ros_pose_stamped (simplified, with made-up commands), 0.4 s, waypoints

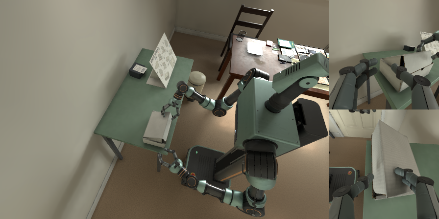R 492 -73 926, 18 62 -76, 98 -5 19, 54, tips 0 -32 145, 12 31 147, -12 48 146. L 460 191 928, 87 -50 -3, -50 -87 0, 29, tips 0 24 146, 12 -22 146, -12 -22 147. Base. Camera 416 489 1906, 10 -53 -84, -96 -27 5
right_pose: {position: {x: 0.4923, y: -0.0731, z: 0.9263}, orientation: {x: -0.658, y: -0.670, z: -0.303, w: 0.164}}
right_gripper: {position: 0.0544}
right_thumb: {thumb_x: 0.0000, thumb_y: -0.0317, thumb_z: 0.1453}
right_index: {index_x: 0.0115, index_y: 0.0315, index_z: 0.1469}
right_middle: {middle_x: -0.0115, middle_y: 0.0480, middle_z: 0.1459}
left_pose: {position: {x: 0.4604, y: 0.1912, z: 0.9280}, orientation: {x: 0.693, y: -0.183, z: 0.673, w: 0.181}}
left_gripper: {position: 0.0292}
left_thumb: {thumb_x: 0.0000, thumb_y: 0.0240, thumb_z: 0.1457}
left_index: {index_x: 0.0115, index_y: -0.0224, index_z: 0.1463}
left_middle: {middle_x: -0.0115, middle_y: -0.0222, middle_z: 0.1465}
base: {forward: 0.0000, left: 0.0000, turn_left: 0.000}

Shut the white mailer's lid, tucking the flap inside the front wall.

right_pose: {position: {x: 0.4814, y: -0.0740, z: 0.8927}, orientation: {x: -0.681, y: -0.655, z: -0.250, w: 0.210}}
right_gripper: {position: 0.0391}
right_thumb: {thumb_x: 0.0000, thumb_y: -0.0318, thumb_z: 0.1453}
right_index: {index_x: 0.0115, index_y: 0.0314, index_z: 0.1470}
right_middle: {middle_x: -0.0115, middle_y: -0.0065, middle_z: 0.1314}
left_pose: {position: {x: 0.4623, y: 0.1910, z: 0.9266}, orientation: {x: 0.695, y: -0.184, z: 0.671, w: 0.181}}
left_gripper: {position: 0.0300}
left_thumb: {thumb_x: 0.0000, thumb_y: 0.0243, thumb_z: 0.1458}
left_index: {index_x: 0.0115, index_y: -0.0222, index_z: 0.1470}
left_middle: {middle_x: -0.0115, middle_y: -0.0226, middle_z: 0.1466}
base: {forward: 0.0001, left: 0.0001, turn_left: 0.000}
